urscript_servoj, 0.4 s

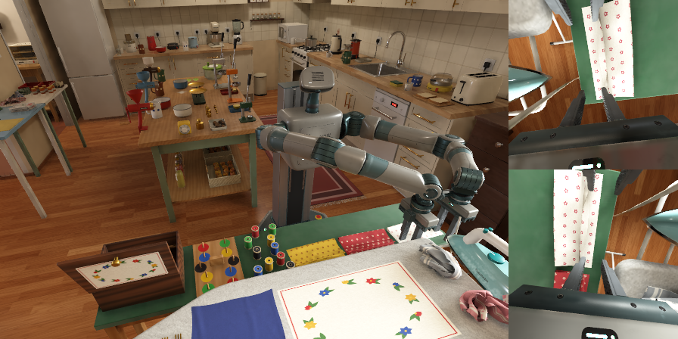R joints 108 -9 -119 58 -57 74 -30, 678 120 819, 0 1 -100, 100 -3 0, 38. L joints 88 40 -80 85 88 -98 -47, 682 281 819, 0 0 -100, -100 2 0, 40. Torso joints 526. Base. Camera 1228 -625 1633, -81 22 -54, 28 96 -3
servoj([1.8802, -0.1508, -2.0753, 1.0173, -1.0002, 1.2901, -0.5302]) # right
rq_move(179) # right
servoj([1.5369, 0.7018, -1.4046, 1.4861, 1.5337, -1.7104, -0.8118]) # left
rq_move(175) # left
set_torso([0.526])
set_base([0.000, 0.000, 0.0000])

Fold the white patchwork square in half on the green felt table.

servoj([1.9033, -0.1546, -2.0573, 0.9890, -0.9920, 1.3301, -0.5479]) # right
rq_move(175) # right
servoj([1.5678, 0.6960, -1.3934, 1.4753, 1.5493, -1.7414, -0.8145]) # left
set_base([0.000, 0.000, 0.0001])
